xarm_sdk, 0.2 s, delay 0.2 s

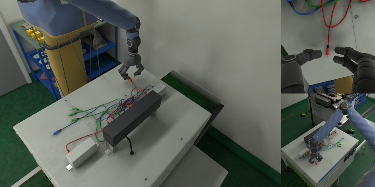R 696 15 42, 1 0 -100, -37 -93 0, 32, tips 0 -28 159, 15 27 160, -15 26 160. Base. Camera 1302 -660 887, -41 54 -74, 73 68 9
arm.set_servo_cartesian([696.0, 14.5, 42.0, 180.0, -0.5, -21.7])
arm.set_gripper_position(181)
arm.move_thumb(0.0, -28.3, 158.6)
arm.move_index(15.2, 26.8, 159.8)
arm.move_middle(-15.2, 26.3, 159.8)
base.move(0.0, 0.0, 0.0)

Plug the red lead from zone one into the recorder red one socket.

arm.set_servo_cartesian([697.5, 12.9, 12.1, 180.1, -0.3, -20.6])
arm.set_gripper_position(113)
arm.move_thumb(0.0, -24.0, 158.6)
arm.move_index(15.2, 19.1, 159.8)
arm.move_middle(-15.2, 19.6, 159.8)
